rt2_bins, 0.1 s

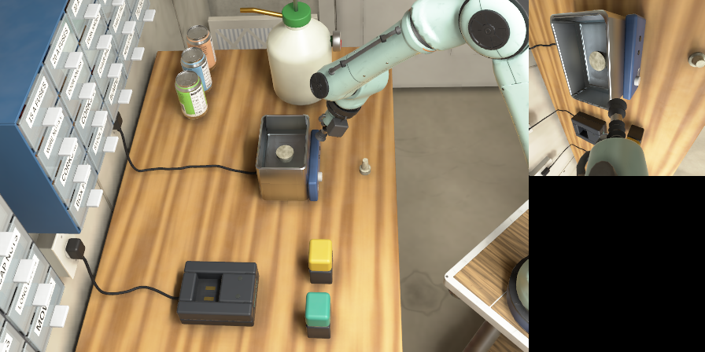R 339 -602 1059, 31 -31 -90, -78 45 -42, 40. Camera 944 117 2136, -33 -53 -78, -76 64 -11

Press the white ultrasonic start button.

0 126 133 125 123 121 128 0
